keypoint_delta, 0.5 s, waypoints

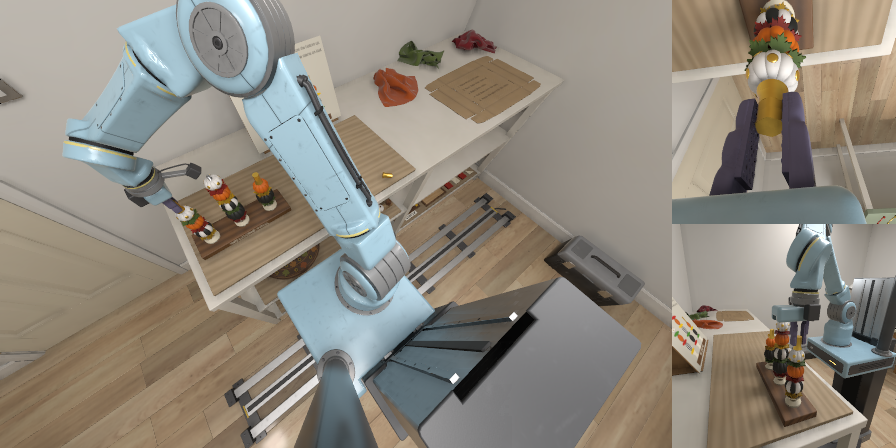R -396 471 292, 0 100 0, 64 0 -77, 17. Camera 701, 0 89 46, 100 0 0

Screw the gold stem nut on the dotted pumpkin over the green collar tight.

R490501499538500499467500501
